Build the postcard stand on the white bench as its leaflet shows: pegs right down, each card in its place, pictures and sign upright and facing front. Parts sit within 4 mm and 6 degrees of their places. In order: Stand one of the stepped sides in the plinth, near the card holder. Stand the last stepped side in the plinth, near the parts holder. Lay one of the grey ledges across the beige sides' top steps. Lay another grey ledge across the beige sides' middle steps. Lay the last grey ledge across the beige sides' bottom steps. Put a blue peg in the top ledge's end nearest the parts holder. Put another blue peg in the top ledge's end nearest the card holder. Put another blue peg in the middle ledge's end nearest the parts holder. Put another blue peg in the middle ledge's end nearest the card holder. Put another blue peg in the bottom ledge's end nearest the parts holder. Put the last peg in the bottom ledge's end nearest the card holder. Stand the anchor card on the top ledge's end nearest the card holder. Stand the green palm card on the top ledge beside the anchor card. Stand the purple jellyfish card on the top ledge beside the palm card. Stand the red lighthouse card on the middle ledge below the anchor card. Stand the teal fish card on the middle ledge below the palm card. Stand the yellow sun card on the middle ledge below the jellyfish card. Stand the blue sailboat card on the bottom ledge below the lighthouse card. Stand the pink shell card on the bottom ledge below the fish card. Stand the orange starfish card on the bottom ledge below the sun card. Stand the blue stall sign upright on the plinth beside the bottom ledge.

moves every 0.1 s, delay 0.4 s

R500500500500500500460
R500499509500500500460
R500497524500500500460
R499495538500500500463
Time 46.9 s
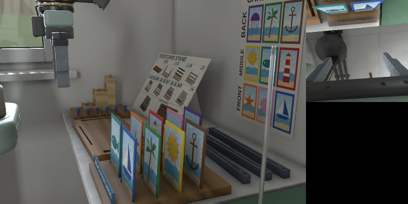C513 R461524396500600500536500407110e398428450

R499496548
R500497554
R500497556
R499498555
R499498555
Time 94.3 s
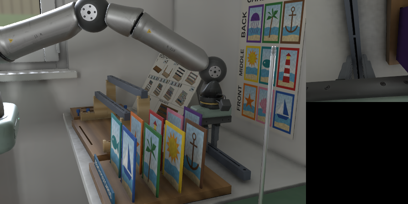C513 R547580458500600500405500469019e464484458

R480452507500499499500
R472457510501499499500e469457500
R463463513501499499500e464456500
R458469513501499499500
R455475516501499499500
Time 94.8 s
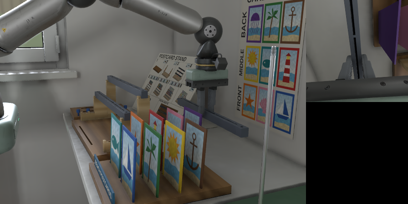C513 R542552459502600500406502467019e454466460

R453480516500499499500
R451485517500499499500
R450489518501498499500
R450493518
R449496519501499499500
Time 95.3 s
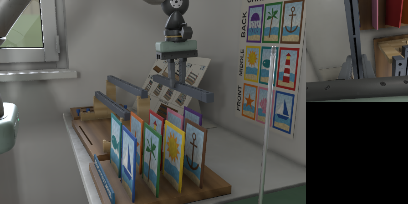C513 R518536467505600502406506465019e431443461

R450499519501499499500
R450502519501499499500
R451508520501499499500
R452512519500499499500
R454519519500498499500
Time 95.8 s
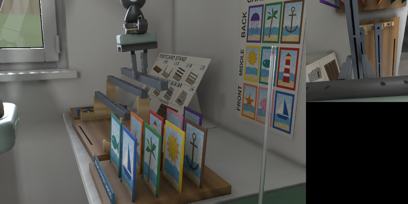C513 R490533477508600504407509463019e407430464

R458526519501498499500
R467536517
R476543514501499499500
R486547509
R493547505
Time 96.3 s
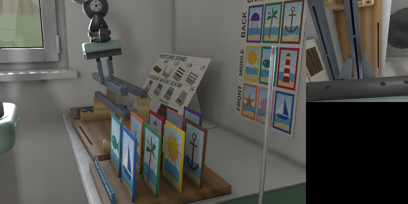C513 R464542488511599505409512461019e391426465

R498539503500500499500
R499527501
R499514500
hold
hold
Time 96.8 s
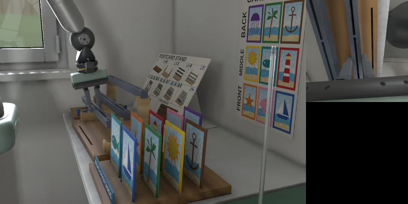C513 R457566492512599506409514460019e407431470

hold
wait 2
R500502500501499500500
R500505500
R500506500
R500505500
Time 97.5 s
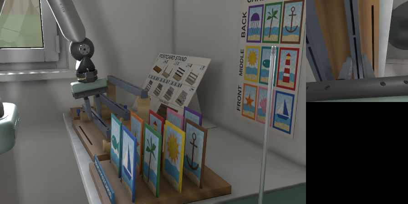C513 R457570492513599506409514460019e410432471

R498503499
R497501499
R497501499500500502500
R498501499499500504500
R499502500498500506500
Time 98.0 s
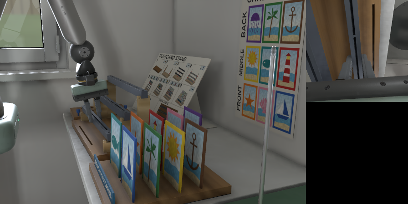C513 R457572492513599507410514460019e413433472

R499502500497500507500
R500503500497500507500
R500502500497500506500
R500501500
hold
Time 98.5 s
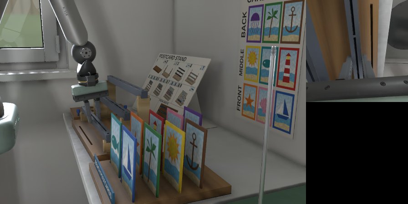C513 R456573492507600504409508459019e415434472

R500500500
R500500500500500501500
hold
hold
R500500500500500500515
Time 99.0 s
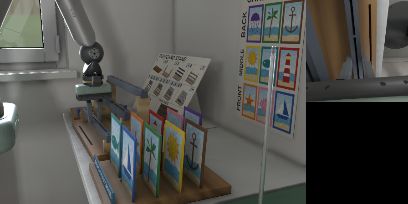C513 R456574492500600501409501459019e417435473

R500500500500500500507
hold
hold
R500498501
R500485501
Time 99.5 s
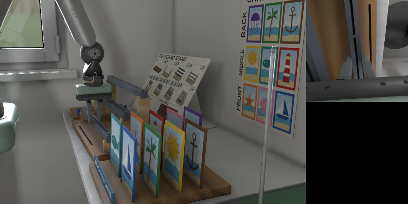C513 R456574492500600500409500459033e417435474

R499470503
R497459509
R496454518
R498455526500501500500
R502459532
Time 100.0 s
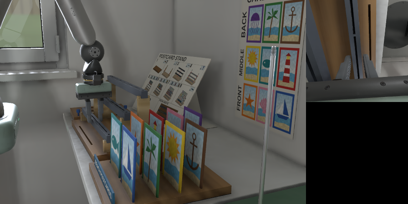C513 R456569492500600501409500459026e411432472

R507464537
R513468540500501500500
R518474542
R522481544500501501500e524508512
R525489545
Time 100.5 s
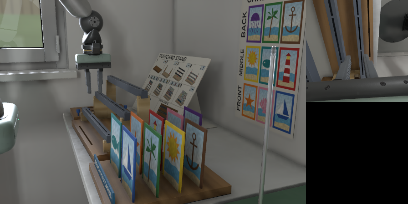C513 R456545505500600501408501460026e396428470

R526496545500501500500
R523504547
R521513547500501499500
R517523544
R512532541
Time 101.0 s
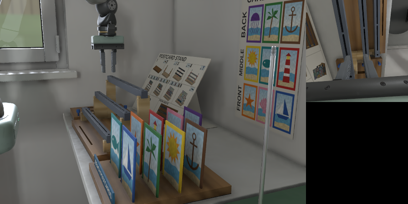C513 R467534529499600500408499462026e409433479

R506539535501501500500
R502544529
R499547521501501499500
R497547514
R498538507
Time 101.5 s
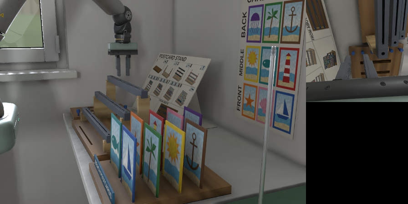C513 R476545554500600500407499463026e424446496

R500527502e510512507
R499514500e506506502
hold
hold
R500500500
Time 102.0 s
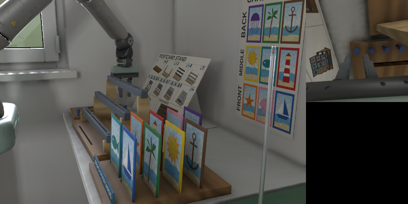C513 R475569563500600500407500464026e431456505

R500502500
R500508500
R500514500
R500516500
R500513500
